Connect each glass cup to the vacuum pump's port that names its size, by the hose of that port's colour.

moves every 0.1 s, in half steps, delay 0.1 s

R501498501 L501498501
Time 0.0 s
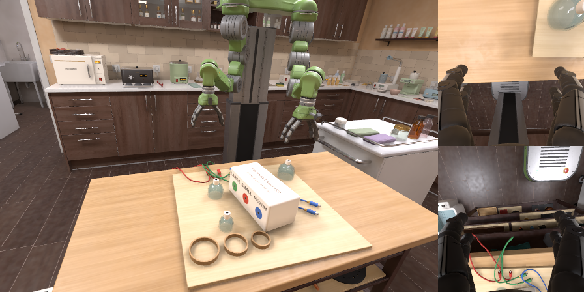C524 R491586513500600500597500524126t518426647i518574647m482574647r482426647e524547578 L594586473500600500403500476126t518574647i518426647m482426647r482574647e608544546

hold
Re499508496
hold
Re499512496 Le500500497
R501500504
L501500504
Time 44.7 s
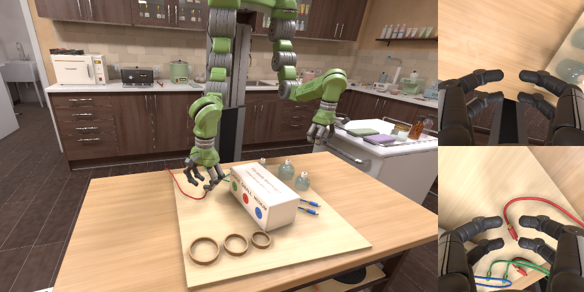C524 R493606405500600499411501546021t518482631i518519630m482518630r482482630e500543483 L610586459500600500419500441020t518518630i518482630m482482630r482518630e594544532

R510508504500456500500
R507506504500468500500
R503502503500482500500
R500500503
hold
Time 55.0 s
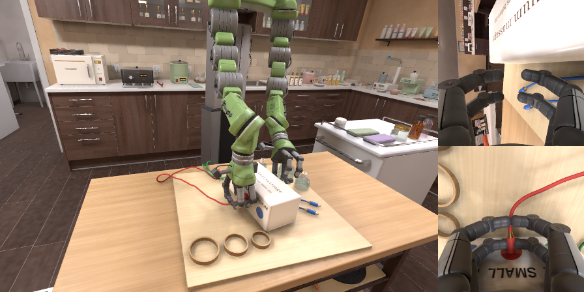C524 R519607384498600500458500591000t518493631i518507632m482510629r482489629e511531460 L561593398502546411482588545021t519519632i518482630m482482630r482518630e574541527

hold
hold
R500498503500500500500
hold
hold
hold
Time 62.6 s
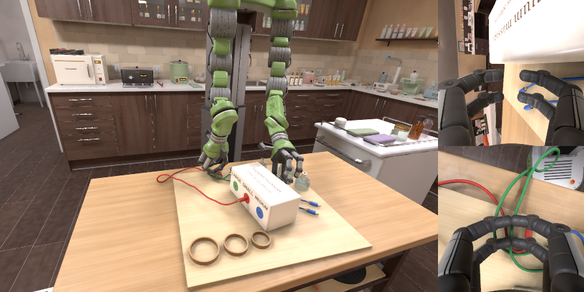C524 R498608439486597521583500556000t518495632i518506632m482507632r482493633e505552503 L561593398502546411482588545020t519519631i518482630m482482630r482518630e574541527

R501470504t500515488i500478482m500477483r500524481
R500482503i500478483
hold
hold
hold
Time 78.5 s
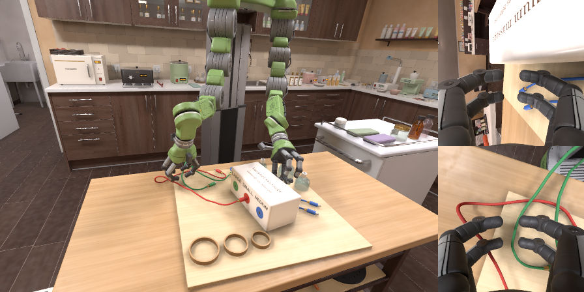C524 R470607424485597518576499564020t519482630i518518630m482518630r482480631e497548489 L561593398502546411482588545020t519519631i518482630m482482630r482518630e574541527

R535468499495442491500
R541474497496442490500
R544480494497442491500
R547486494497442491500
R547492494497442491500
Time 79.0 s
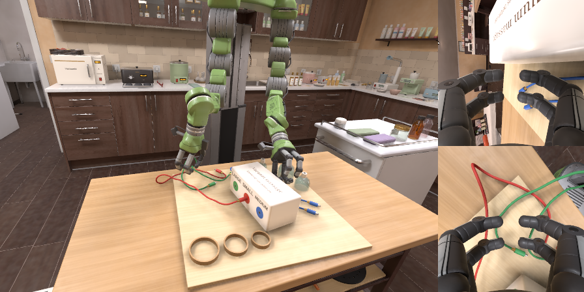C524 R481600422486599506532498595020t519482630i518518630m482518630r482482631e501548494 L561593398502546411482588545020t519519631i518482630m482482630r482518630e574541527

R545496492497442491500
R544500494499440490500
R540508492499440490500
R533516488500442492500
R522526485500442492500
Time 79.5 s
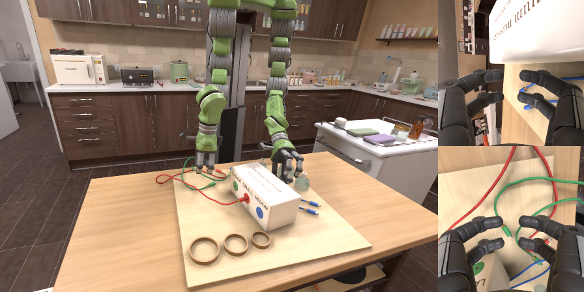C524 R493601419493600499476499597020t519482630i518518630m482518630r482482631e503548495 L561593398502546411482588545020t519519631i518482630m482482630r482518630e574541527

R512532483502444490500
R503528486502460493500
R499518493500476494500
R499508501500488497500
hold
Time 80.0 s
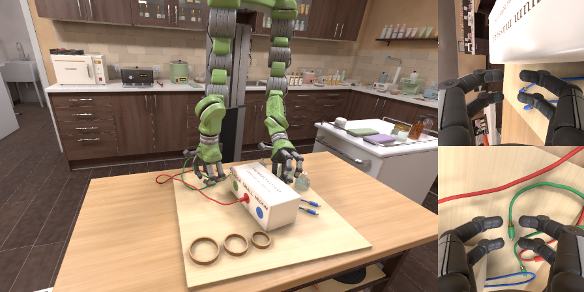C524 R495608415500600500443500582020t519482630i518518630m482518630r482482631e502548492 L561593398502546411482588545020t519519631i518482630m482482630r482518630e574541527

hold
hold
R500518503499502499500
R498538504499504499500
R498536504
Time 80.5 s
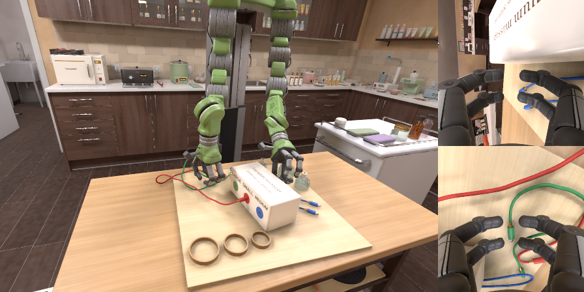C524 R495611415500600500442500581020t519482630i518518630m482518630r482482631e502549493 L561593398502546411482588545020t519519631i518482630m482482630r482518630e574541527

R498526504
R500516503
R500508503
hold
Rm500500501
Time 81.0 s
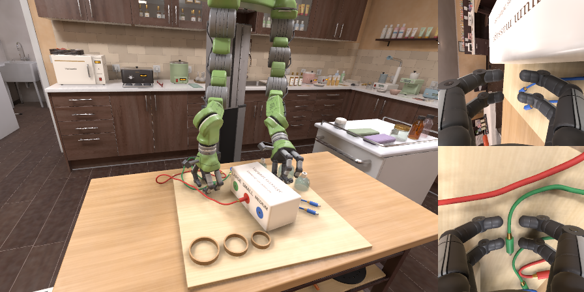C524 R494616415500600499442501582020t519482630i518518630m482518630r482482630e502550493 L561593398502546411482588545020t519519631i518482630m482482630r482518630e574541527

Ri500500501
hold
Rt500502501i500498501m500498501r500502501
Rt500505500i500495500m500495500r500505500
Ri500495500
Rt500504500i500495500m500495500r500505500
Rt500503500i500495500m500495500r500505500
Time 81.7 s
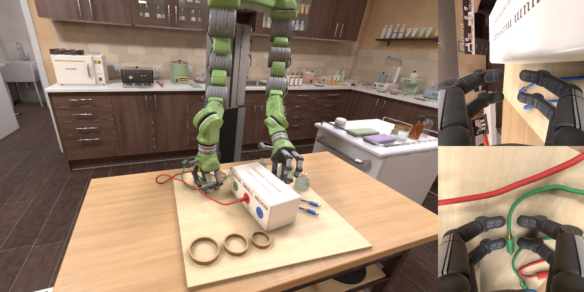C524 R494616415500600499442501582012t519487630i518514630m482516630r482486630e502550493 L561593398502546411482588545020t519519631i518482630m482482630r482518630e574541527

Ri500495500r500505500
Rt500503500i500495500m500495500r500505500
Rt500503500i500495500m500499500r500499500
Rt500504500i500495500r500499500
Rt500504500i500495500
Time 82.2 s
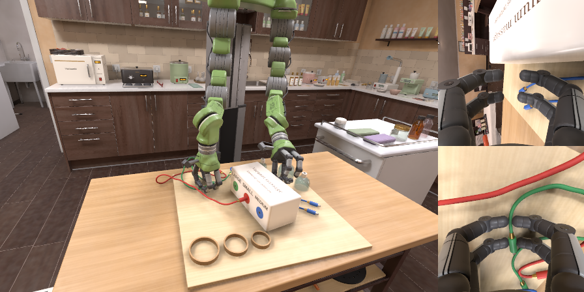C524 R494616415500600499442501582003t519490631i518509631m482515631r482489631e501549492 L561593398502546411482588545020t519519631i518482630m482482630r482518630e574541527

Rt500504500i500495500m500499500
Rt500505500i500494500
Rt500505496i500491495m500492496r500508496
Rt500515488i500477482m500477485r500523484
Rt500523479i500467468m500467472r500532471
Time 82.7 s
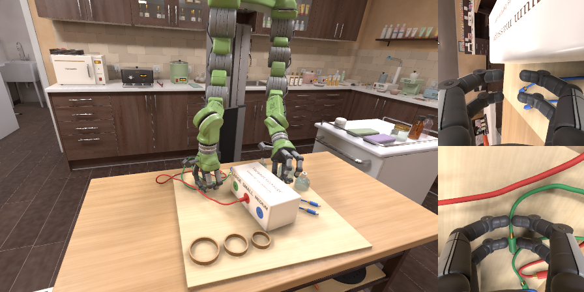C524 R494616415500600499442501582000t519492632i518508632m482513630r482489630e502550493 L561593398502546411482588545020t519519631i518482630m482482630r482518630e574541527

Rt500524478i500465465m500466470r500533469
R503500503i500466466m500467472
R503492503i500466467r500532471
R503484503m500468473
R501474501
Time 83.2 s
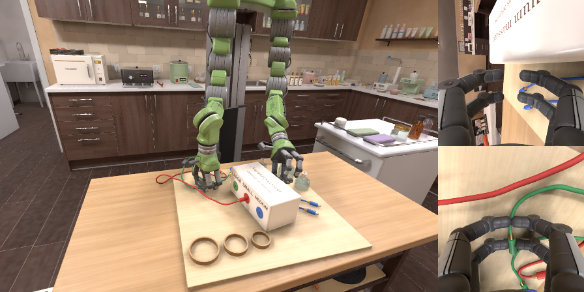C524 R495615415500600500442501582000t519494630i518507630m482511628r482491629e502549493 L561593398502546411482588545020t519518631i518482630m482482630r482518630e574541527

R500468503
R501478504
hold
R500498503
Rr500533471
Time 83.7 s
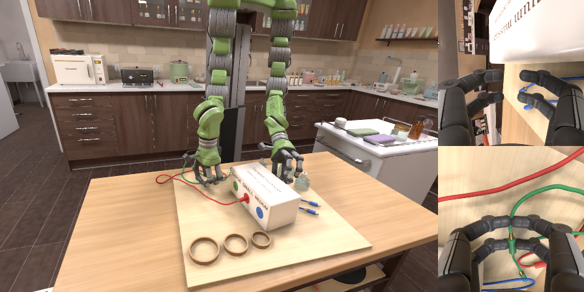C524 R495611415500600499442501582000t519494630i518507630m482511628r482491629e502549493 L561593398502546411482588545020t519519631i518482630m482482630r482518630e574541527

hold
hold
hold
hold
hold
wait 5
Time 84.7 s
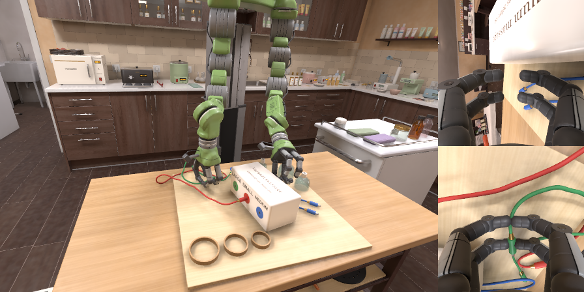C524 R495611415500600499442501582000t519493630i518507630m482511628r482491629e502549493 L561593398502546411482588545020t519519631i518482630m482482630r482518630e574541527

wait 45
Ri500466468
hold
R500492503 L503494506499498501500t500506500i500494500m500494500r500506500
R500484503 L507490510496498501500t500511501i500488500m500488500r500512500
R506464492499504501500 L507486519496498501500t500513502i500486502m500486502r500514502
R518440472497514503500 L506484530496498501500t500509501
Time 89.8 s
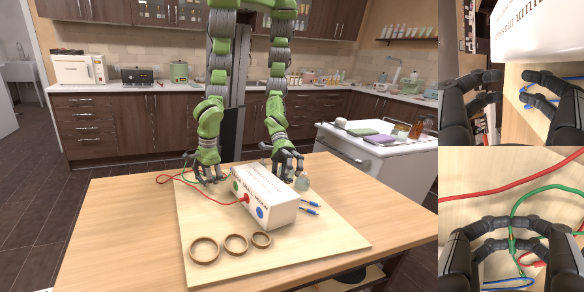C524 R495609415500600500443501582000t519494630i518507630m482511628r482491629e502548492 L562592399502544410481588543035t519526631i518475631m482475631r482525631e575543530

R525438448497522506500 L503486541499498501500i500494501m500494501r500506501
R530462424497524506500 L498488549501496501500
R531496426498520504500 L483500549
R534532451501514499500 L465524547503502500500
R526546478502510496500 L462530536
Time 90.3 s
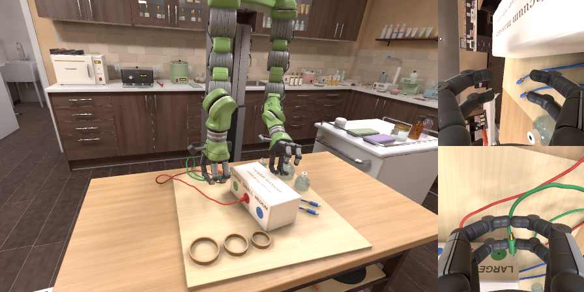C524 R502601399496600498458500591000t519494630i518507630m482511628r482491629e504541476 L560591410503545411479588543050t519533632i518467632m482467632r482533632e575551542

R514532495502504496500 L474524519500504497500
R506514503 L487514510
R501504504499500499500 L496504504
L500500503
R501498504499500499500
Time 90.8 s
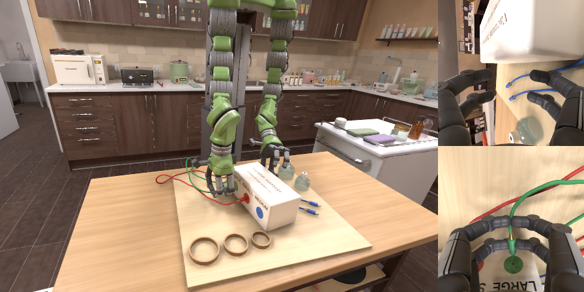C524 R505607397499600500461500592000t519493630i518507630m482511628r482491629e505541475 L555596414502545411481588544050t519533632i518467632m482467632r482533632e574551543

hold
L500498503
hold
hold
hold
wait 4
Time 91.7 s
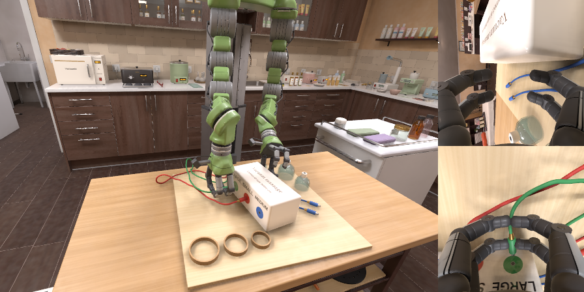C524 R505607397499600500461500592000t519493630i518507630m482511628r482491629e505541475 L555596414502545411481588544050t519533632i518467632m482467632r482533632e574551543

R510498507 L494498500501500499500
R520498512499502501500 L489498497
R521498510 L490496496
R517498509 L494496497
R515498510 L494498500
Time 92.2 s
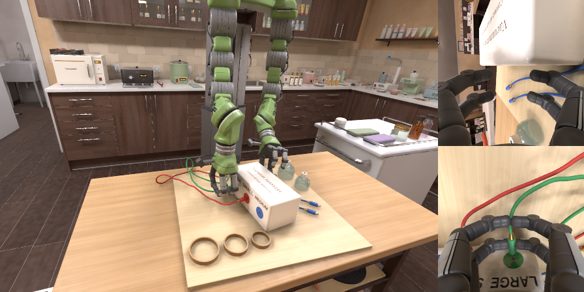C524 R509608399499600499462500593000t519493630i518507630m482511628r482491629e506543477 L553596412502546411482588545050t519533632i518467632m482467632r482533632e573550541

R515498510 L496500501
R517496509 L496498501
R521498513 L494496500
R527498516 L497496500
R531500518 L494494500t500501501
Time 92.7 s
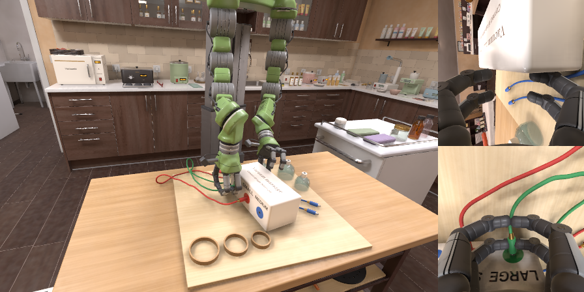C524 R511607400498600498462501593000t519493630i518507630m482512628r482491629e507543478 L552597412503546411482587545049t518531631i518467632m482467632r482533632e572550540

R527500516m500467473
Lt500503502
hold
hold
Lt501504503
Lt501505503
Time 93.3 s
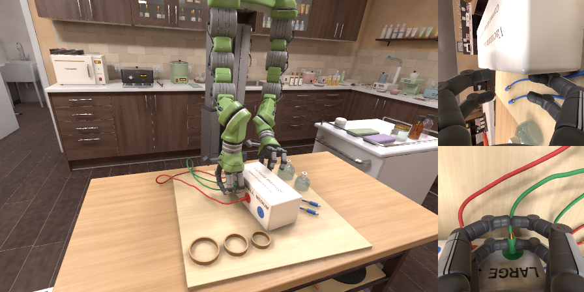C524 R513607401499600499462501593000t519493630i518507630m482511628r482491629e508544479 L552597412502547412483587546048t518531631i518467632m482467632r482533632e572550540

R518500510 L486492497
R521500513 L482492495t501506503
L480492494
R522500512t499524478 Lt501507504
Lt501508505
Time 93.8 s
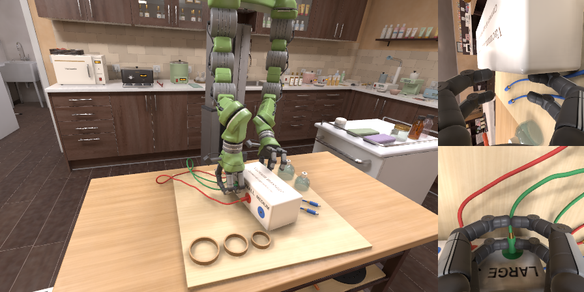C524 R513607401498600498462501593000t519493631i518507630m482511629r482491629e508544479 L552597412502547412484587546047t518530630i518467632m482467632r482533632e572549540

Lt501509505
Ri500465467m500467472r500534470 Lt501510506
R518502513 L486490497
R513502510 L490490498t501511506
R507502507 L496492501
R501500504 L500494503t501510505
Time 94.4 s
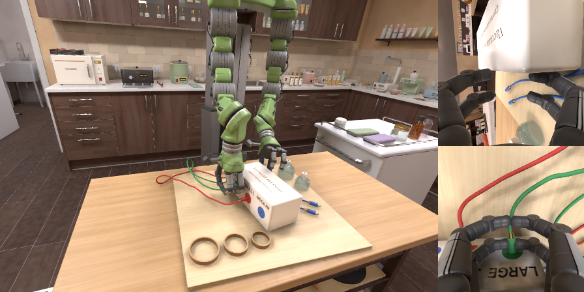C524 R513607400499600499462501593000t519494631i518507630m482511629r482490629e508543478 L552596412502547412483587546049t518532632i518467632m482467632r482533632e573550540

R497500503 L510496507
R496500501 L520498512
R494500503 L521498513t500498499
Lt499493497
Lt499493496
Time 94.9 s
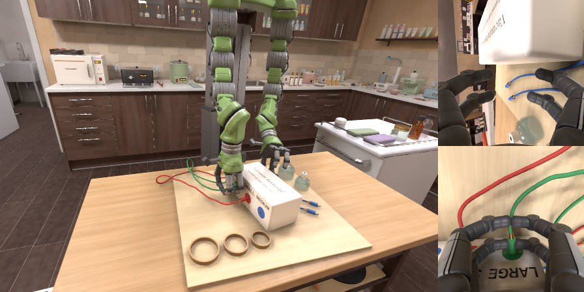C524 R512607400499600499462500592000t519494631i518507630m482511629r482490629e507543478 L555596414502546411482587545058t519541636i518467632m482467632r482533632e574551543

Lt499495497
R497500503 L500498503
hold
R500498503
hold
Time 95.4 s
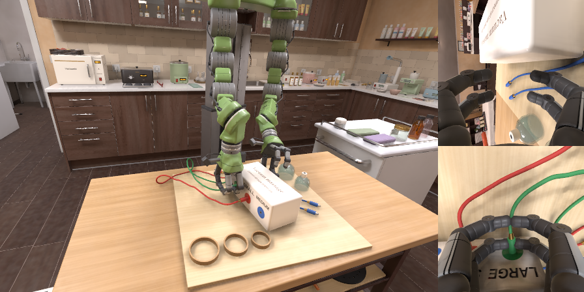C524 R512607400499600499462500593000t519494631i518507630m482511629r482490629e507543478 L556596414502546411482588545050t518533632i518467632m482467632r482533632e574551543

hold
hold
Lt500498499i500502499m500502499r500498499
Rt499518484i500472476m500473480r500528479 Lt500493499i500508499m500508499r500492499
Rt499503494i500491492m500489494r500510493 Lt500489499i500512499m500512499r500488499
Rt499490499i500508500m500504501r500494501
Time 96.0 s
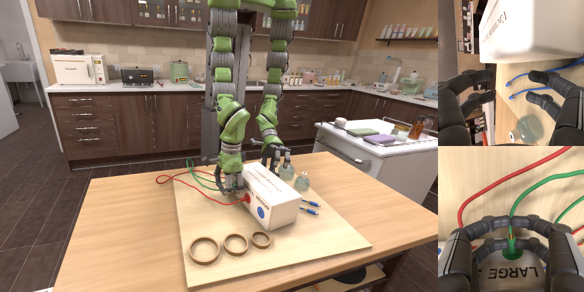C524 R512607400499600499462500593000t518493631i518506630m482511629r482490629e507543478 L556596414502546411482588545038t518527631i518473631m482473631r482527631e574551543

Rt500488500i500513501m500507502r500491502 Li500506499m500506499r500494499
Rt500489500i500515502m500508502r500491501 Lt500497500i500505500m500505500r500495500
Ri500509501m500507501 Lt500499500i500504500m500504500r500496500
Rt500499500i500502500m500502500r500498500 Lt500499500
Rr500501500 Lt500497500
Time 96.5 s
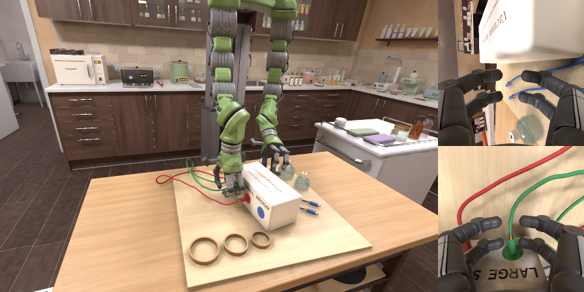C524 R512607400499600499462500593024t518480630i518520630m482519631r482480631e507543478 L556596414502546411482588545024t518521631i518481631m482481631r482519631e574551543

Rt500502501 Lt500496498i500507497m500507497r500493497
R500496503m500499500 L503496503t500499500i500500499m500500499r500500499
R497490503 L513480502498494504500t500499500i500499500m500499500r500501500
R494478500500502500500 L525458501497488508500
R485448493501506499500 L545432495497482511500
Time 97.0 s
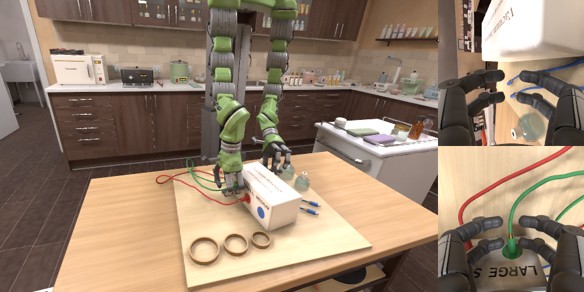C524 R511605400499600499463500593020t518482631i518518630m482518630r482482630e507543478 L558592414505545411477587543020t518518630i518483630m482483630r482517630e575552544

R479416484500512497500 L564418491497478514500
R490400481500520494500 L572410486497476517500
R507396482502526493500 L580412485497476517500
R527396485502528493500 L580412485495476515500
R541398488502526493500 L580414485494476517500
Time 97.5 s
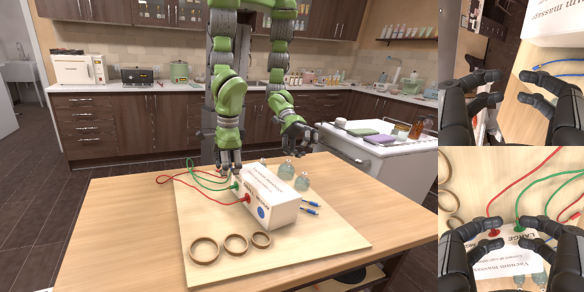C524 R511580395504600499481502598020t518482631i518518630m482518630r482482630e506534471 L578569410517544412456583533020t518518630i518482630m482482630r482518630e579550541

R548400495503524492500 L581414486495478518500
R551400498502524493500 L584414486497478517500
R554402501502524493500e517434483 L582414488495478515500
R554404504502524493500e517422489 L582414490495478515500
R554404507502524493500e519420493 L581414492497480517500
